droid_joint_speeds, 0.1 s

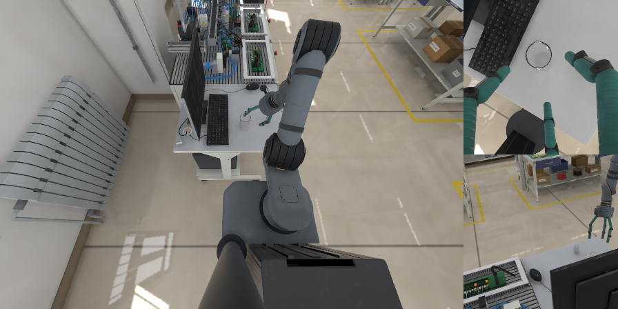R joints -3 16 39 129 90 27 -3, 594 34 171, 32 32 -89, 90 -40 18, 110. Torso joints 856. Camera 1 169 888, 43 0 -90, 0 -100 0

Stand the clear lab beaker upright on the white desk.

[0.22, -0.25, -0.39, 0.10, -0.67, 0.01, 0.75, 0.14, -0.001]
